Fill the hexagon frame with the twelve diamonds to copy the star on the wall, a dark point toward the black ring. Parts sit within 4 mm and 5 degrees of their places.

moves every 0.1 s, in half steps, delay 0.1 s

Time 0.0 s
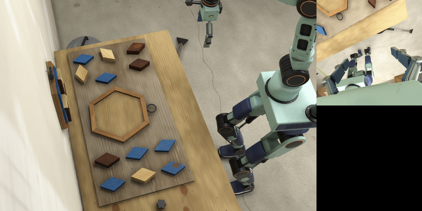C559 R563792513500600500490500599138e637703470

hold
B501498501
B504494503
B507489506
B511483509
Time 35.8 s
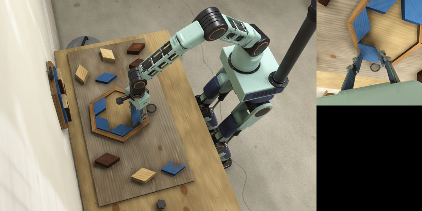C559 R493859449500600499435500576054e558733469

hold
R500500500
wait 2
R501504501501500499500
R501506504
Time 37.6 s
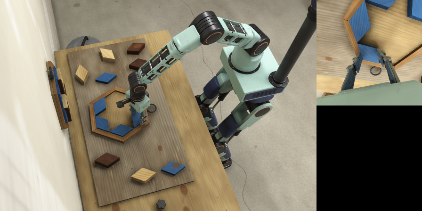C559 R493865450501600501435500576060e555737468

R500500500
hold
hold
R501480499500500500506
R504462493500500500516
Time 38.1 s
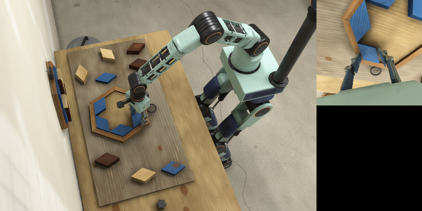C559 R494864450501600501435500576064e556736468

R520458472
R537464446
R549478428
R553488421500502500500
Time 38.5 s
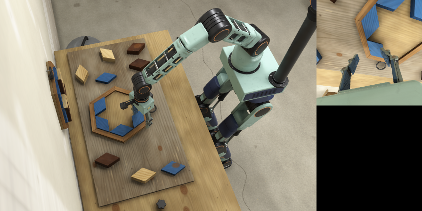C559 R500856439501600501435500576079e563731465

R555496419
R556500418
R556500418
R555500419500502500500e535504459
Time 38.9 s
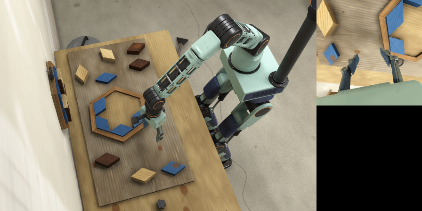C559 R513856421500600501435500576079e570731457

R553500421e535508459
R556502421
R556502421
R553502421
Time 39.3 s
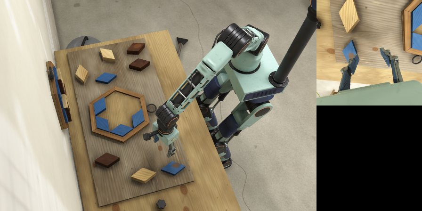C559 R525856404500600501436499577079e578733448

R548506429499502501500
R539512443
R525512463
R513510482499500499500
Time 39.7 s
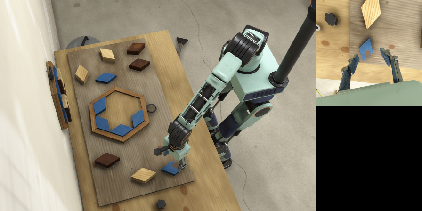C559 R533858391500600501437499578079e582736442

R504506493
hold
R500500500
hold
hold
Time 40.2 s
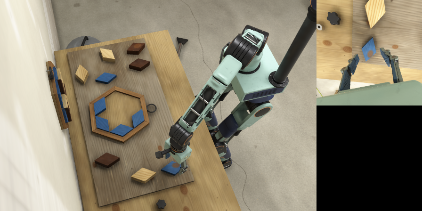C559 R533859390500600500437500578079e582737442

R499514499
R499530499
R499538499
R499534499500500500488
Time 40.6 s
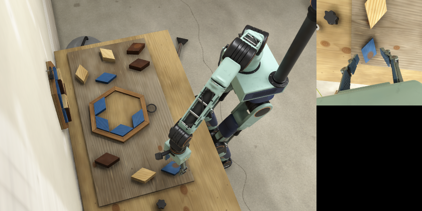C559 R533864390500600501437500578079e580740440

R500522500
R500512500
R500504500
R500502500
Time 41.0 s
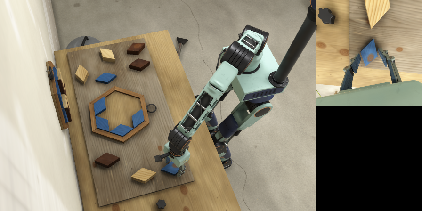C559 R533867390500600501437500578067e579742439

hold
R500500500499502501480
hold
R500500500500500500500
R500500500
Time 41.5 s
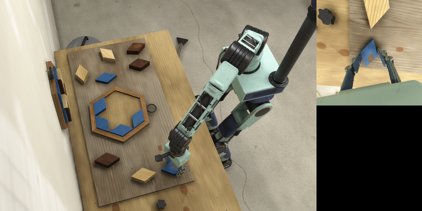C559 R533867390500600500438500578054e580742439

hold
hold
hold
R500500500500500500490
hold
